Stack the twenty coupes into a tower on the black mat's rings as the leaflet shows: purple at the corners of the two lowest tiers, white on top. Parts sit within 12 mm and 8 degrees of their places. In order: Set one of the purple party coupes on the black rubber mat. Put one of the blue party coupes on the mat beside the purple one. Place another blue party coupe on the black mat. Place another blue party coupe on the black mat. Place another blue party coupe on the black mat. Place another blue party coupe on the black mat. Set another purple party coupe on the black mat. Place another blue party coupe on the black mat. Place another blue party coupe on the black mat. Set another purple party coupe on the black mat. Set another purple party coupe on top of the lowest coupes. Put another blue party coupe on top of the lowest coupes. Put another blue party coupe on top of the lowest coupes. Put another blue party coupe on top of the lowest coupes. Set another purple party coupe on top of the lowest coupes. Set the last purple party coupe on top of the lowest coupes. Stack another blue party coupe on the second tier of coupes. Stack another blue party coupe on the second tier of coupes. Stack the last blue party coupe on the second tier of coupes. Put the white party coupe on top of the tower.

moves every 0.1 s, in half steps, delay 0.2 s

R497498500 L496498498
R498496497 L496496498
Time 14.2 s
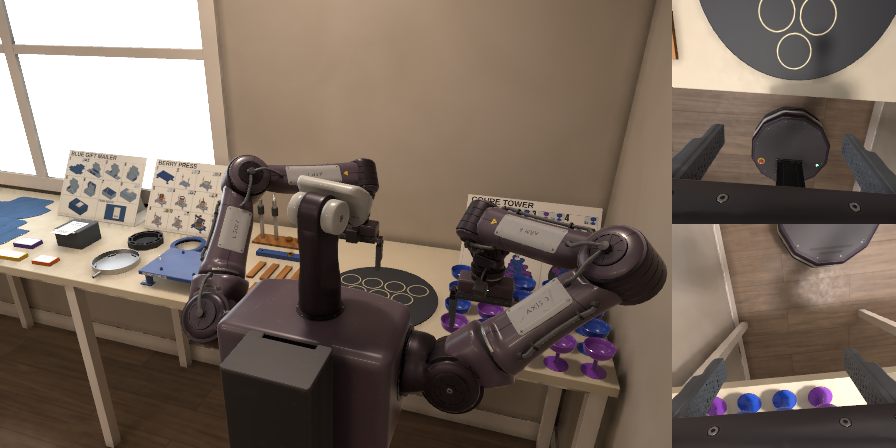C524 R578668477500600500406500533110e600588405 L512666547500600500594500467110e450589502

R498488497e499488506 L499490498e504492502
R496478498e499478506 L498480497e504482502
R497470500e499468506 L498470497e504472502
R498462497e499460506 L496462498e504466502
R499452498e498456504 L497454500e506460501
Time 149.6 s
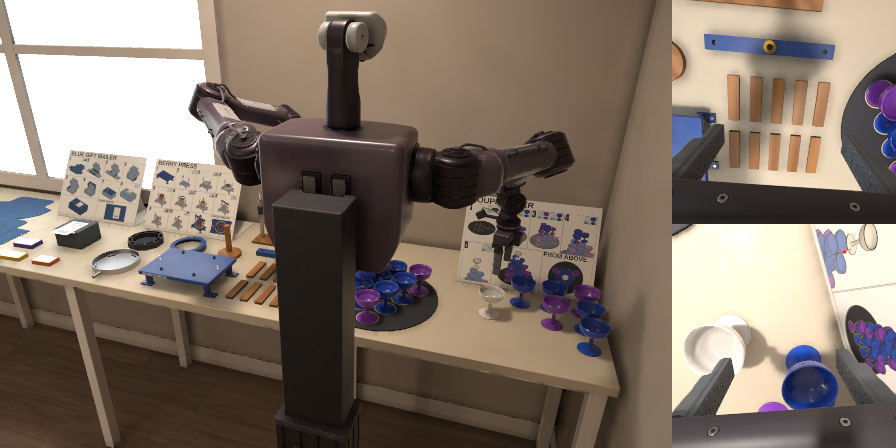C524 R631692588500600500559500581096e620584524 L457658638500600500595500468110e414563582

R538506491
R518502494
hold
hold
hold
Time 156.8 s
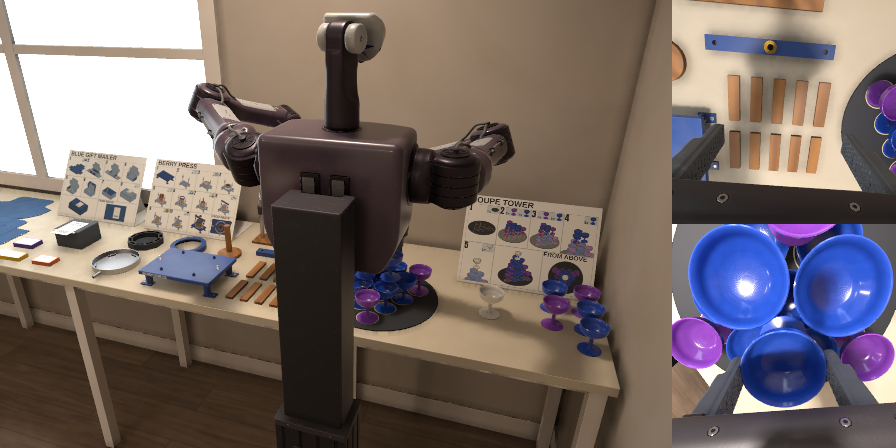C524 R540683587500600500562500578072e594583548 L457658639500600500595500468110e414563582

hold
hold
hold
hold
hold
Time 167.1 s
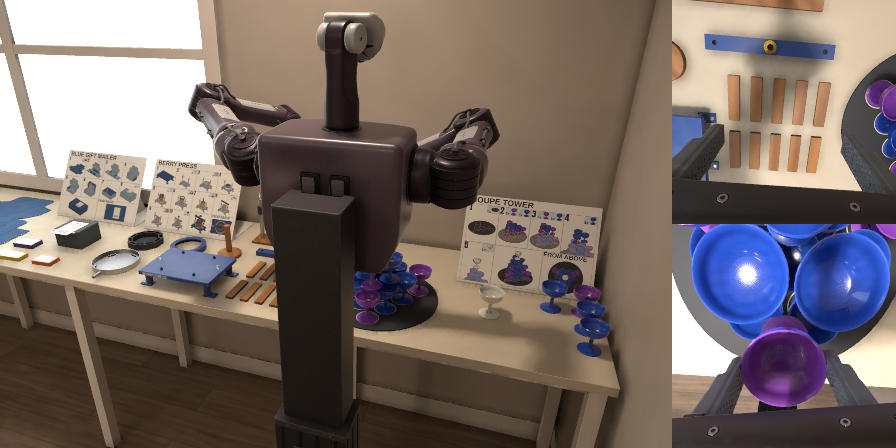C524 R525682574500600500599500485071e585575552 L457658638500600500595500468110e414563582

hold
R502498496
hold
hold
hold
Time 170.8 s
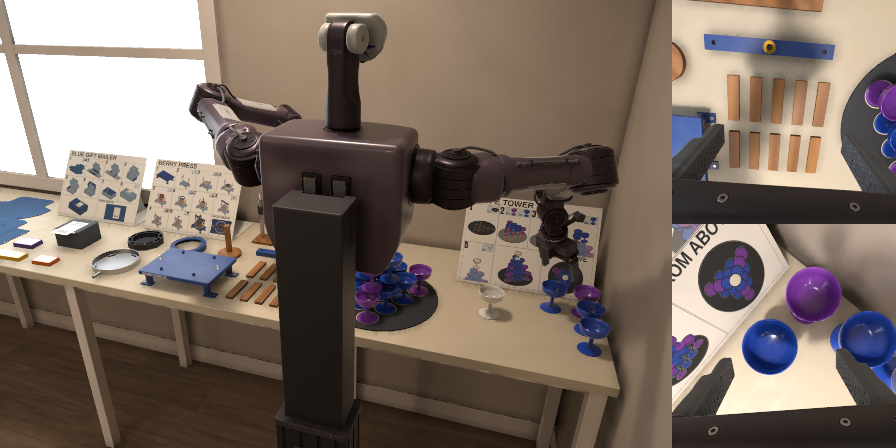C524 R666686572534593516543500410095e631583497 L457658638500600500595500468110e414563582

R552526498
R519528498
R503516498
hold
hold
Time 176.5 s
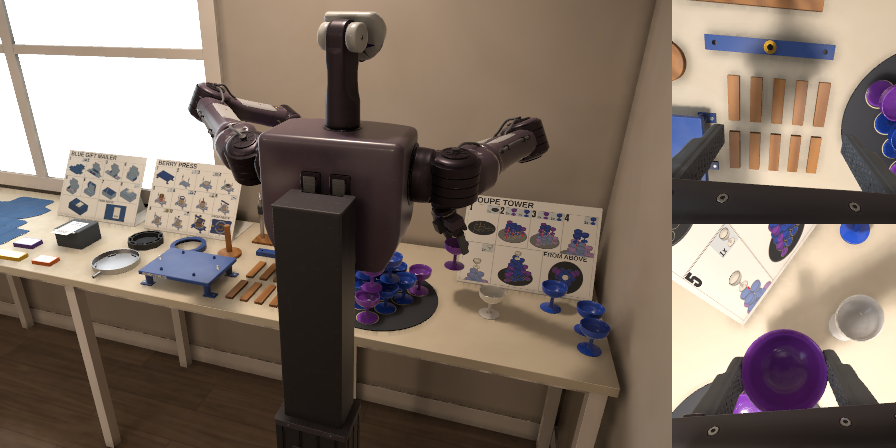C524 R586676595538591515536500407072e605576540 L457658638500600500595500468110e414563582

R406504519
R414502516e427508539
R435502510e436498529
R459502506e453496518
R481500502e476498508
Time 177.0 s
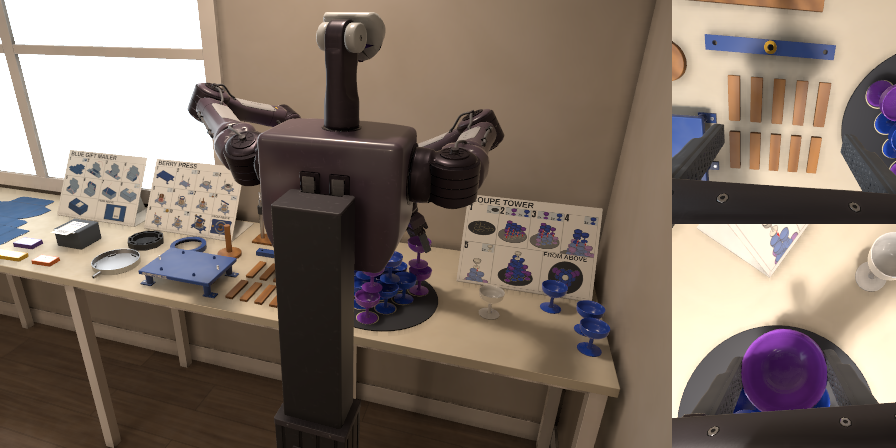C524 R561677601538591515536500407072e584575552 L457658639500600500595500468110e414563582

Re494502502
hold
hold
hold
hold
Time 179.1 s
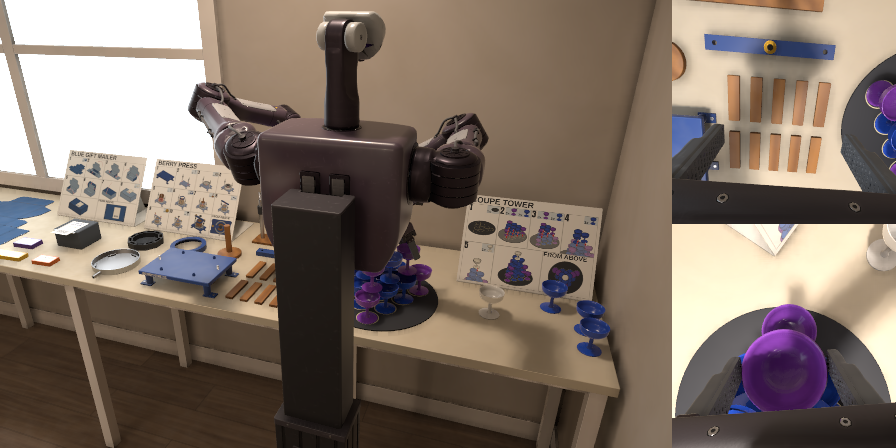C524 R557683601538591515536500407081e579578554 L457658638500600500595500468110e414563582

hold
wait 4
R502482496
R506464495
R522456483
R542458470501500502516
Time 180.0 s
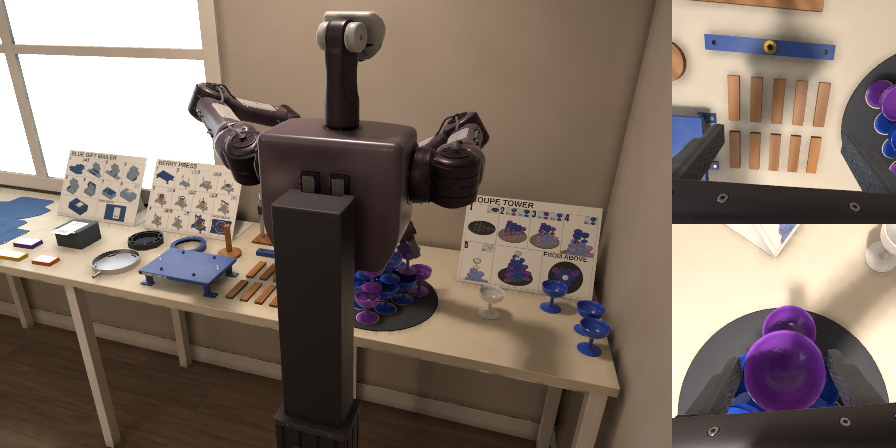C524 R557679601538591515537500407080e580576554 L457658639500600500595500468110e414563582

R567474456501498502500e566472467
R584494445500496500500e572480459
R589508442500496500500e571490455
R587514443500496500500
R586516444500496500500
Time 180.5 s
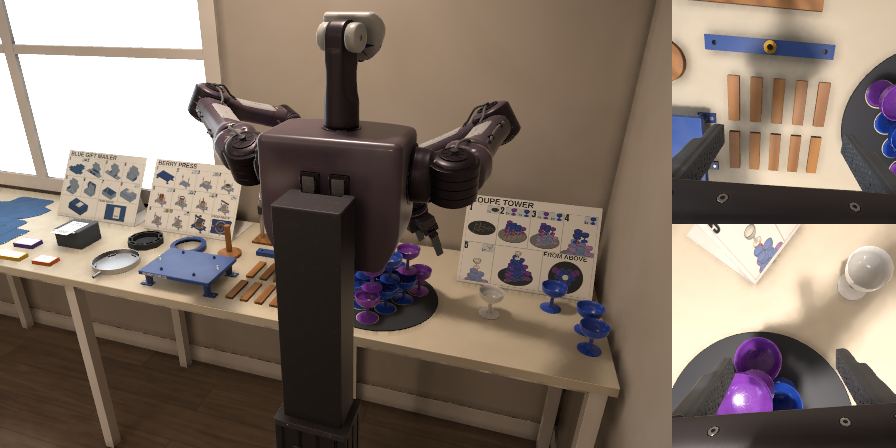C524 R573674590537591516538500408096e595569546 L457658638500600500595500468110e414563582

R586516444500496500500
R584516442500496500500e573518424
R584516442500496500500e574534410
R587518443500496500500e569542399
R587518443500496500500e561550390
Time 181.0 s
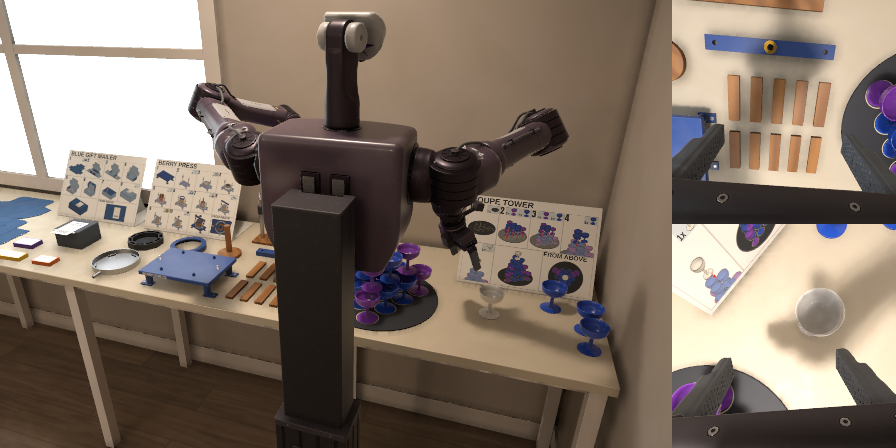C524 R597679575537591518542501409096e616570528 L457658638500600500595500468110e414563582

R587518443500496500500e548544382
R587516443500496500500e531536380
R587516443502496499500
R584516442502496499500
R584516445500496500500
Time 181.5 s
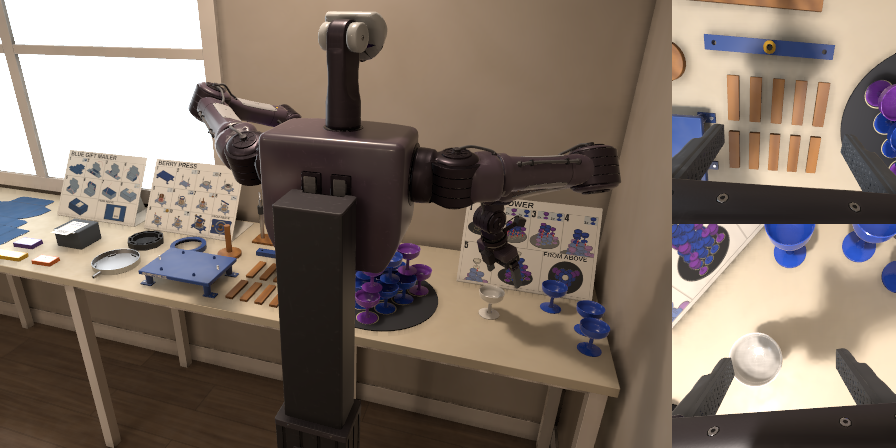C524 R621684560536592519546501411096e631582495 L457658638500600500595500468110e414563582

R584516445500494500500
R586516444
R584516442500496500500
R583516444500494500500
R582516446
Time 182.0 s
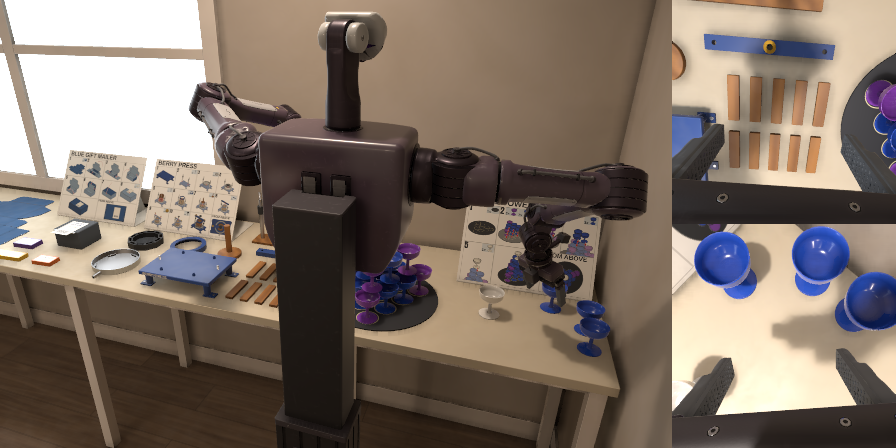C524 R646689544535592520549500413096e631584468 L457658638500600500595500468110e414563582

R579514449502496499500
R572512452
R552508463
R533504477
R516502488
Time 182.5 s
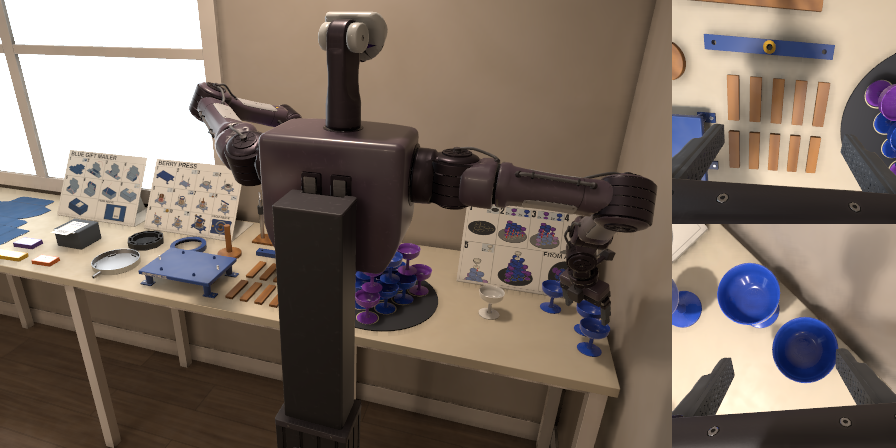C524 R669694530534591522552501415096e627585456 L457658638500600500595500468110e415563582

hold
hold
hold
hold
hold
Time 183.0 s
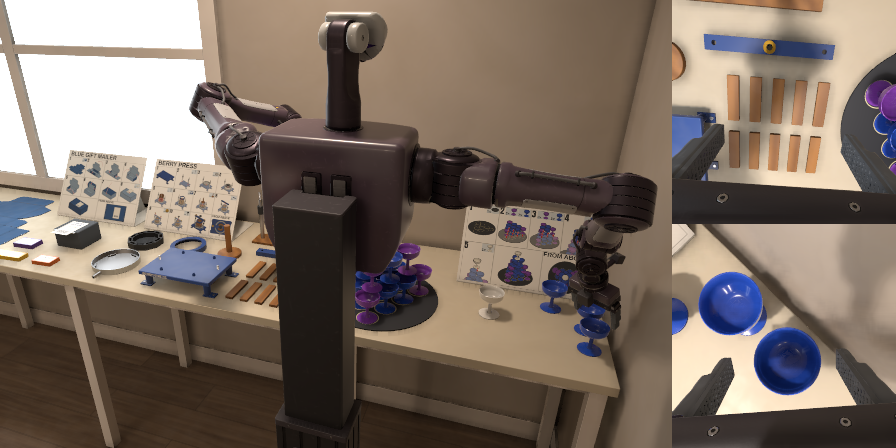C524 R671695529534591522552501415096e627585456 L457658638500600500595500468110e415563582

R494496499
R493496500
hold
R497498500
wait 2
R503512498
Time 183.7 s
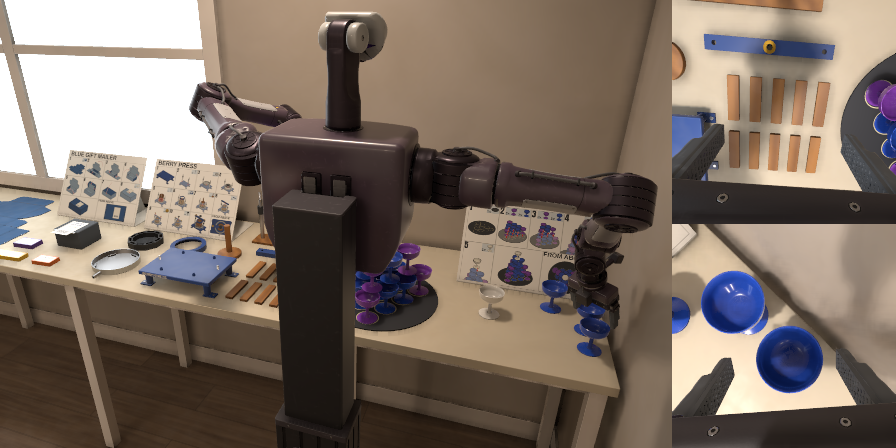C524 R671694529534591522552501415096e627585456 L457658638500600500595500468110e415563582

R509528498
R510536500
R507538500499500498470
R502530499
R498518497
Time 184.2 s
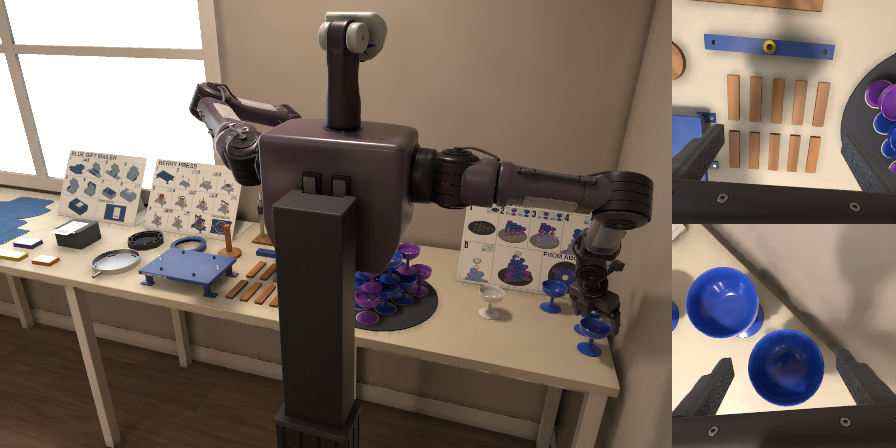C524 R673701529535591522552500415096e629585461 L457658638500600500595500468110e415563582

R496508498
hold
hold
hold
hold
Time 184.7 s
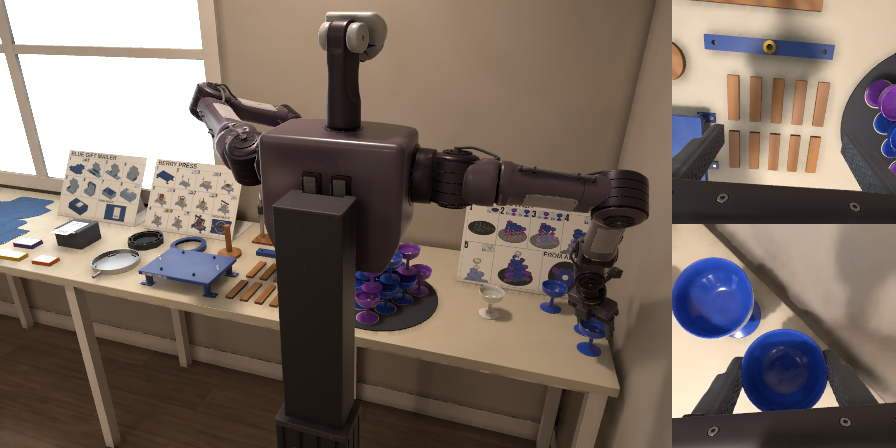C524 R673705529535591521552500415072e630586465 L457658638500600500595500468110e415563582

R499496498500500500492
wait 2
R496480498
R491464502
R468458514
R441460528500498500500
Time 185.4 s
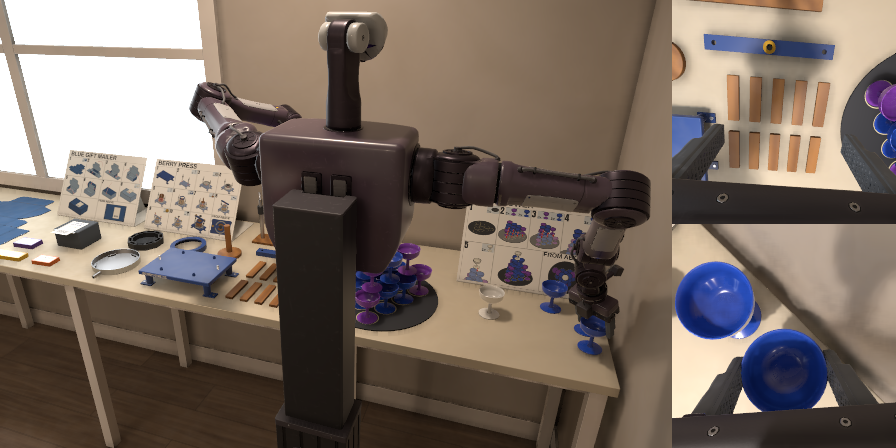C524 R672701529535591521552500415071e629585462 L457658638500600500595500468110e415563582

R421460538500496500500
R413462544500494500500
R410464547500492500500
R407466546500490500500
R407466546500488500500
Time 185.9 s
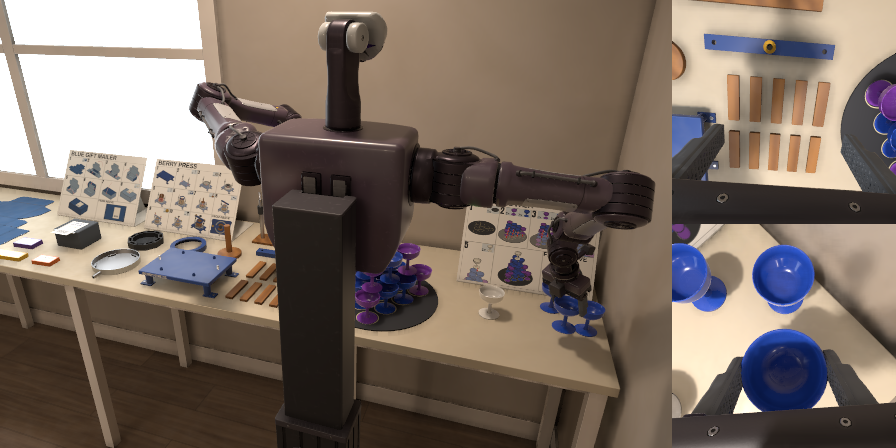C524 R654692539534591523555500417071e628585460 L457658638500600500595500468110e415563582

R409466545498490501500
R409466545498490501500
R409466545500488500500
R409466545500490500500
R409466545500490500500
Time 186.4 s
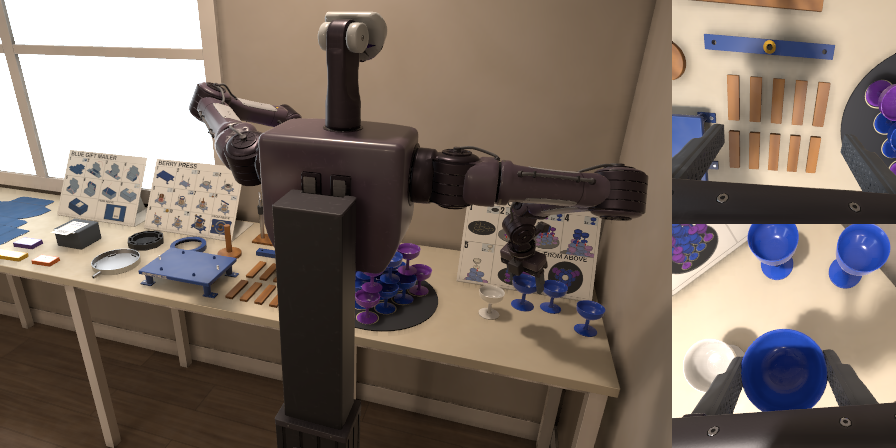C524 R629683552531591526564500423071e631585469 L457658638500600500595500468110e415563582

R409468545500490500500e502496594
R409468545500490500500e497490604
R409466545500488500500e488486605
R409466545500490500500e477486608
R409466545500490500500e467472614
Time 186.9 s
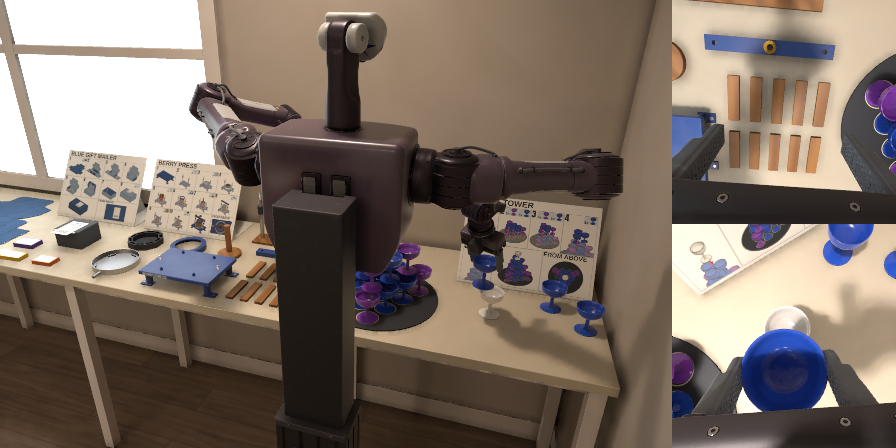C524 R603674565529591529571500430071e632584491 L457658638500600500595500468110e415563582

R407466544500490500500e452450615
R410464544500490500500e441434606
R409464545498488501500e429432598
R407466544498488501500e424436584
R409466542500490500500e419446572
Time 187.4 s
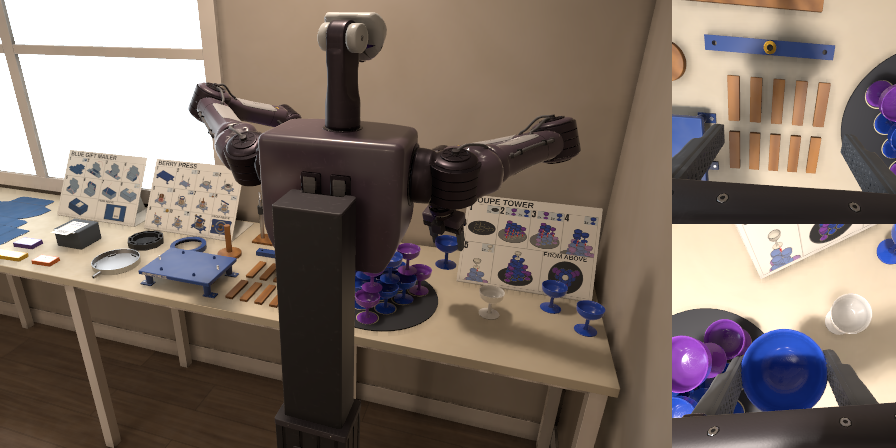C524 R578664579526591532578500437071e621573521 L457658639500600500595500468110e414563582

R410466544501490502500e418454561
R412466543501490502500e419460549
R412466543501488502500e425476543
R410466544500488500500e427488539
R410470544500490500500e416482535
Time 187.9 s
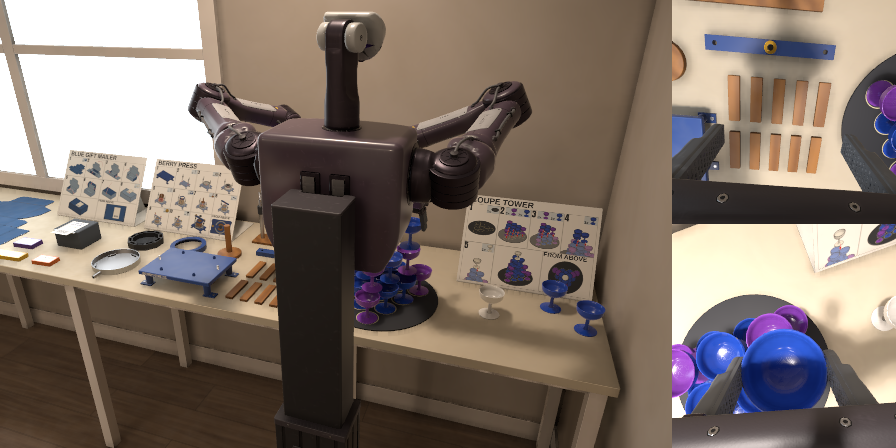C524 R550654593522591534585500447071e594556543 L457658638500600500595500468110e414563582

R412478543501492502500e409478530
R419502539501494502500e421500528
R435526530
R465536517
R492532503
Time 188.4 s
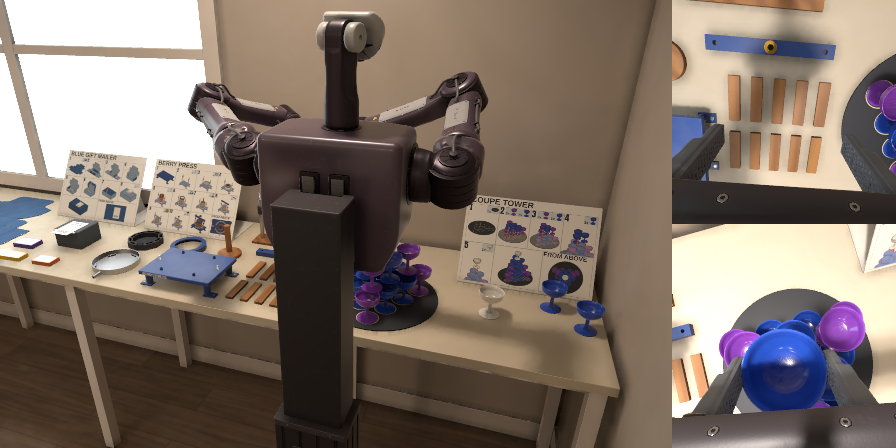C524 R528652604520592535588499452071e575553550 L456658638500600500595500468110e414563582

R505520496
hold
R501498494
hold
hold
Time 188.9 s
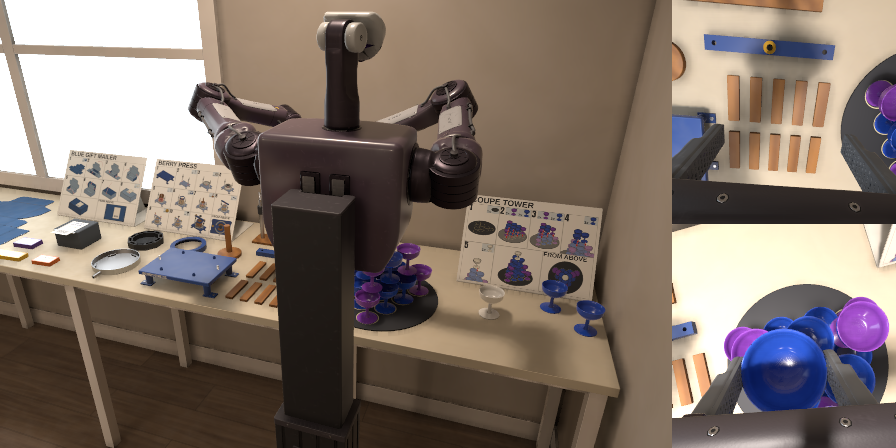C524 R525658606519592535588500452071e570558553 L457658638500600500595500468110e414563582

hold
R505500496
R506500495
hold
hold
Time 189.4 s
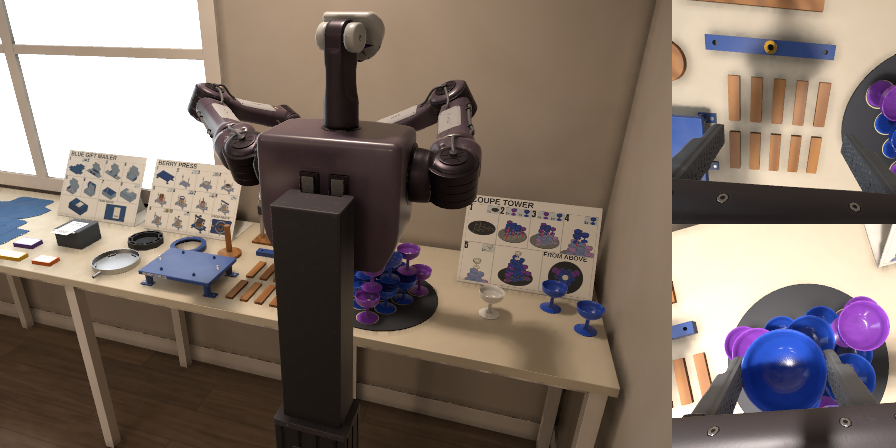C524 R525658606519592535588500452071e570558553 L457658639500600500595500468110e414563582

hold
R502510499
R503524500502500499500
R502524499
R503516498500500500510
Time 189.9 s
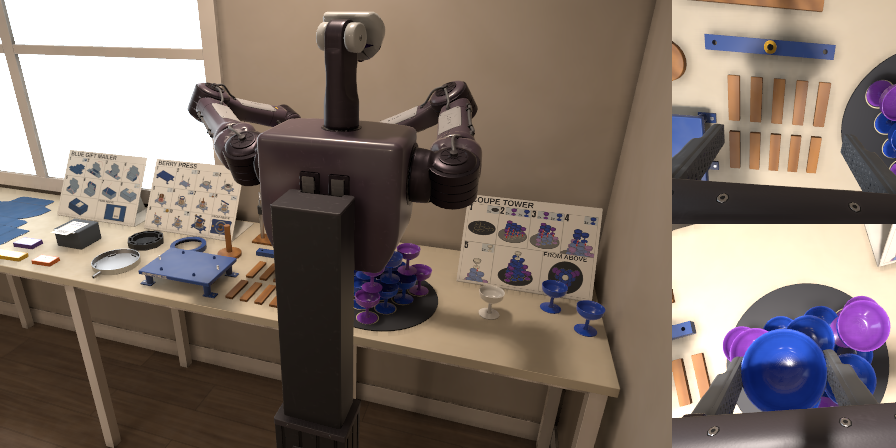C524 R525660606519591535588500452071e570559553 L457658638500600500595500468110e414563582

R502508496500500500508
R502500496
hold
hold
hold
